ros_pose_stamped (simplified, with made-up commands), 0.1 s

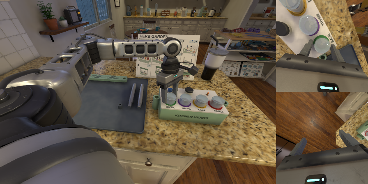R 380 -319 340, 0 0 -100, 0 100 0, 110. L 447 217 112, -2 -22 -98, -100 9 0, 60. Base. Head 46 40. Camera 99 61 438, 53 55 -64, 72 -69 0
right_pose: {position: {x: 0.3799, y: -0.3193, z: 0.3401}, orientation: {x: 0.000, y: 1.000, z: 0.001, w: 0.001}}
right_gripper: {position: 0.1100}
left_pose: {position: {x: 0.4473, y: 0.2173, z: 0.1115}, orientation: {x: 0.669, y: -0.735, z: 0.075, w: 0.083}}
left_gripper: {position: 0.0597}
base: {forward: 0.0000, left: 0.0000, turn_left: 0.000}
head: {pan: 0.804, tilt: 0.698}

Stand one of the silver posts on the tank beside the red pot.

right_pose: {position: {x: 0.3798, y: -0.3195, z: 0.3400}, orientation: {x: 0.000, y: 1.000, z: 0.001, w: 0.001}}
left_pose: {position: {x: 0.4473, y: 0.2172, z: 0.1186}, orientation: {x: 0.669, y: -0.735, z: 0.075, w: 0.083}}
